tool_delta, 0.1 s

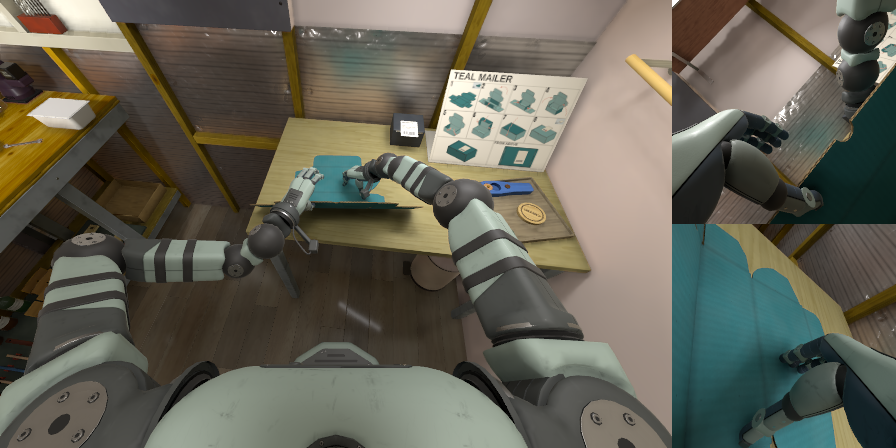R 62 652 553, -3 100 2, -71 -3 71, 77, tips 13 -8 103, 17 80 107, 4 84 104, -10 86 102. L -51 480 401, 28 70 66, -27 72 -64, 64, tips 12 -1 104, 17 -77 106, 3 -78 105, -10 -78 102. Base. Head 0 58. Camera 1525, 0 85 53, 100 0 0

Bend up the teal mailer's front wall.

R501495514502501500485t500511503i500499500m500499501r500500500 L511539503499501500498t499498500i500500500m500500500r500500500 B500500500
